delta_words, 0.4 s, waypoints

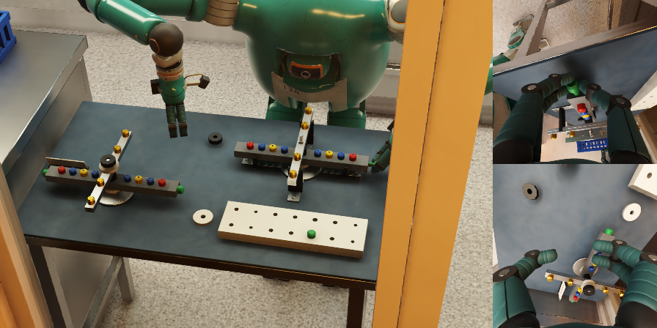R -202 1151 1437, 0 100 0, 15 0 -99, 47, tips 0 -33 129, 12 32 131, -12 31 131. L 265 1264 1407, -46 88 12, -48 -13 -87, 9, tips 0 13 145, 12 -9 145, -12 -16 147. Base. Camera 1303, -2 66 75, 100 4 0

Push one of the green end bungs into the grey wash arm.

R right 0 open 1t500501500i500500500m500501499 L right 2 up 1 tipaway 0 open 2t500502500i500498500m500499500 B500500500
